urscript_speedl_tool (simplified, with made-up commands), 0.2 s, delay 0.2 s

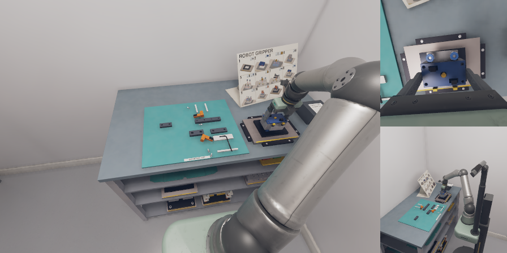R 419 563 554, -1 99 14, 99 -1 12, 100. Base. Head -9 49. Camera 660, 0 75 66, 100 0 0

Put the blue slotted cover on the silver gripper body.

speedl(in_tool([0.002, 0.004, 0.002, 0.00, 0.00, 0.00]), a=5)
rq_move(48)
set_base([0.000, 0.000, 0.00])
set_head([0.00, 0.00])
